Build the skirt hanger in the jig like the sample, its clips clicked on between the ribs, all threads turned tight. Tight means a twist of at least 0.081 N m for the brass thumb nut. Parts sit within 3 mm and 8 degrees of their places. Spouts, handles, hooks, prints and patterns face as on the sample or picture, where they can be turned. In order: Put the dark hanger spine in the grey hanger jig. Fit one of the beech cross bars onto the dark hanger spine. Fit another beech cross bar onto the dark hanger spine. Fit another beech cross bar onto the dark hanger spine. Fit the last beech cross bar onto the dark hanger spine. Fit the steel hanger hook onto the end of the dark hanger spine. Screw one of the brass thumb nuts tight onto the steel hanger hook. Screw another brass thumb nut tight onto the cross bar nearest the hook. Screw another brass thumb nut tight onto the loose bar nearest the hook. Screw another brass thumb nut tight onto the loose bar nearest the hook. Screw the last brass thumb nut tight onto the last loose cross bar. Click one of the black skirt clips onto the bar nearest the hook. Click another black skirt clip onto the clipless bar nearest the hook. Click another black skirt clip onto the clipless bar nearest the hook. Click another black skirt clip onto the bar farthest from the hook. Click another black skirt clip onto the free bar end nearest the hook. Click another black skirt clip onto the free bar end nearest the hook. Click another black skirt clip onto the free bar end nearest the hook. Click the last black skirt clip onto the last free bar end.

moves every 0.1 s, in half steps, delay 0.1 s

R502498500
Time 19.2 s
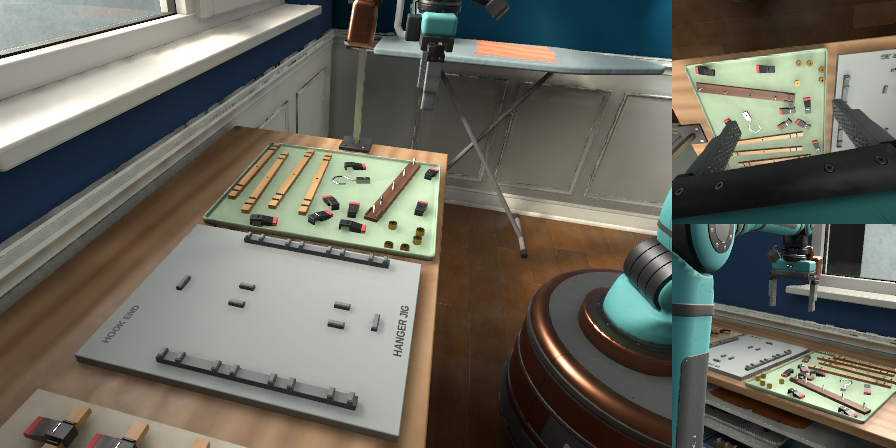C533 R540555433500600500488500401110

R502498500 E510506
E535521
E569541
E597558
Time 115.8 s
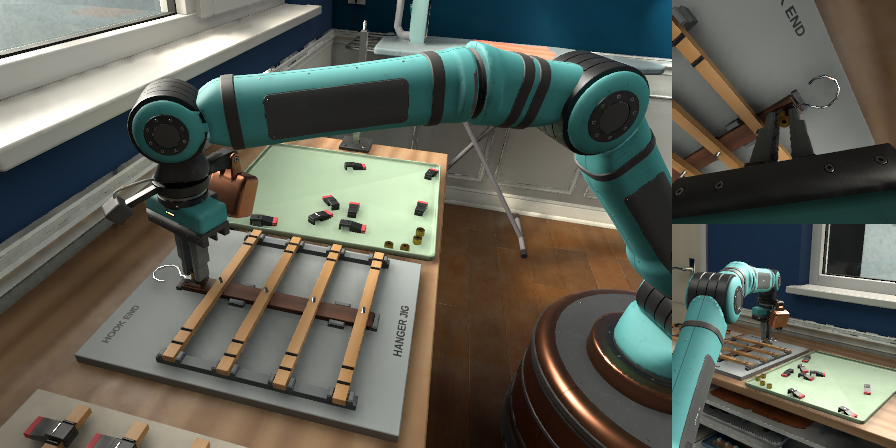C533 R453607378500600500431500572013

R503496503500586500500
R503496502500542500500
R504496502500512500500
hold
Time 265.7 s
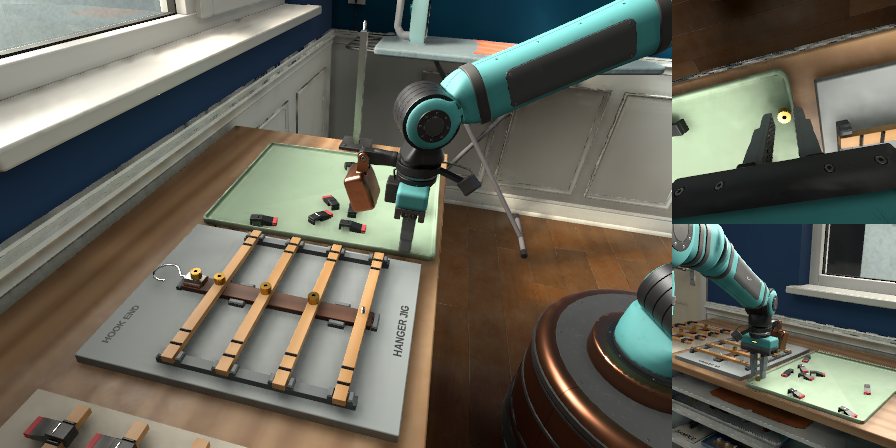C533 R536613408500600500475500403024

hold
hold
hold
R502498501500500500476
hold
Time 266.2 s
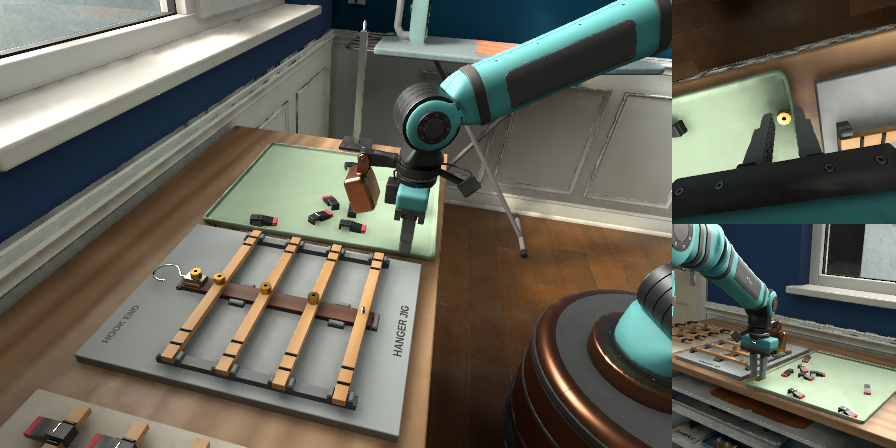C533 R536613408500600500475500403021

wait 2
R502496500
R502486500
R500470500
R496448493500490500500
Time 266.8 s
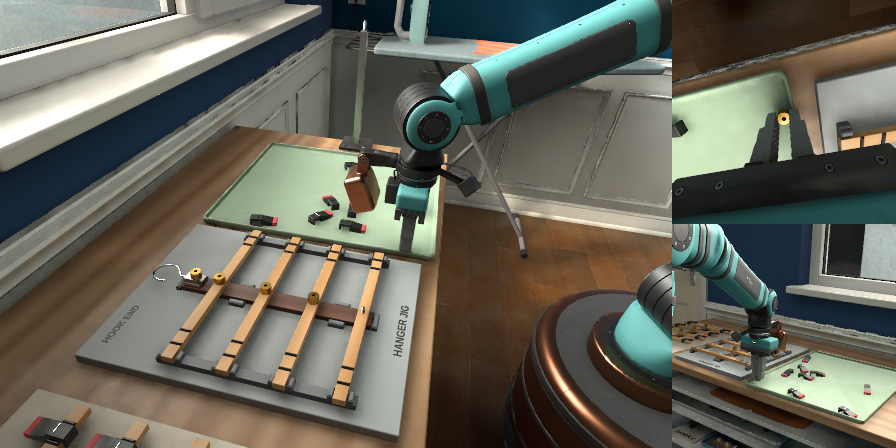C533 R536613408500600500475500403014

R491432482500480500500
R485438462500470500500
R477452447500464500500
R473470439500460500500
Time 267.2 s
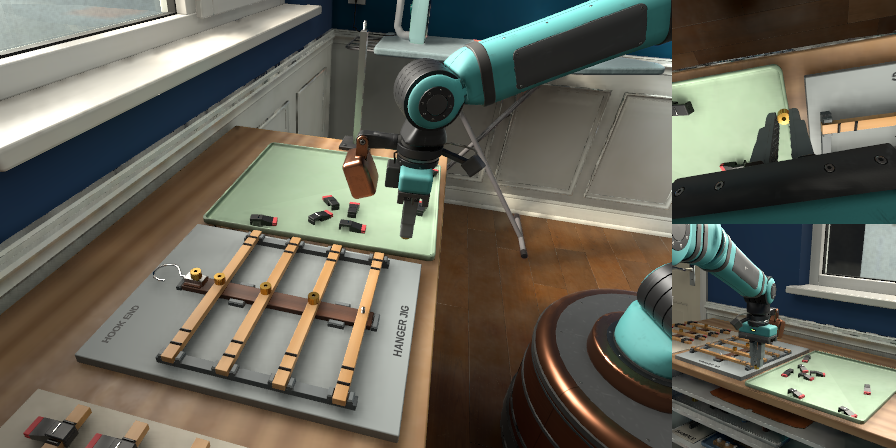C533 R534603405500600500485500401014

R472480438500458500500
R475488441500458502500
R474492443498458502500
R474494445498458500500
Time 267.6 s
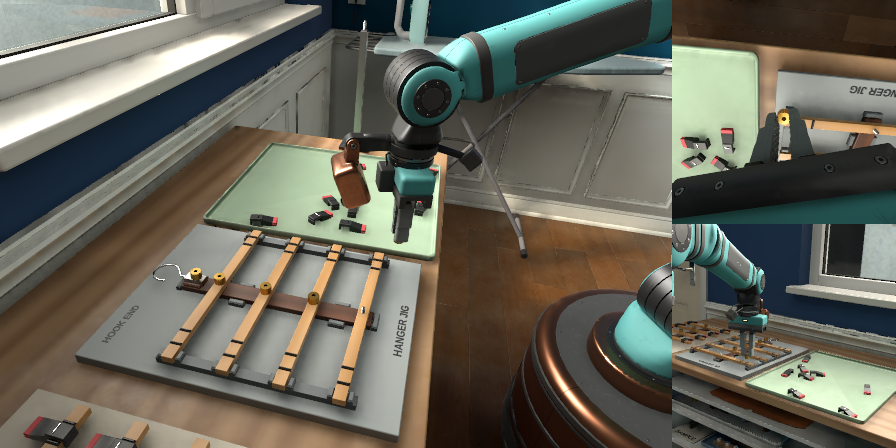C533 R529599394500600501511501401014

R475496445498460500500
R475498444500460500500
R476498444500458500500
R475496443500458500500
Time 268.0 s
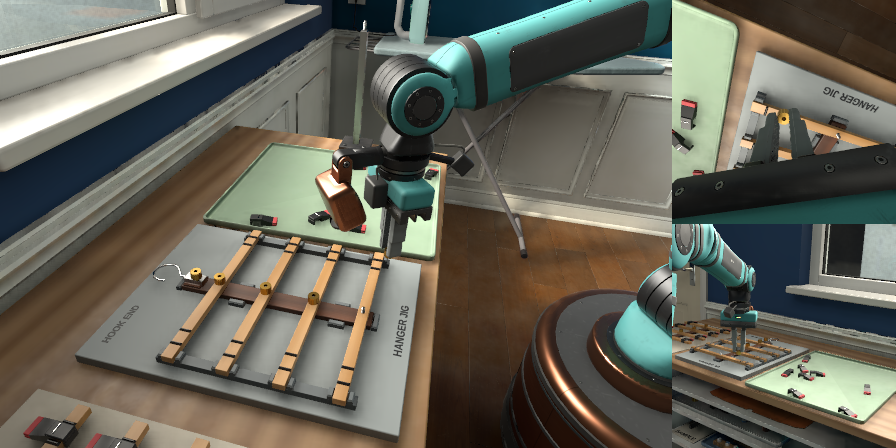C533 R524598383500600500536500407014

R474498442500458500500
R474498440499460502500
R472498440499462502500
R473502443497466500500
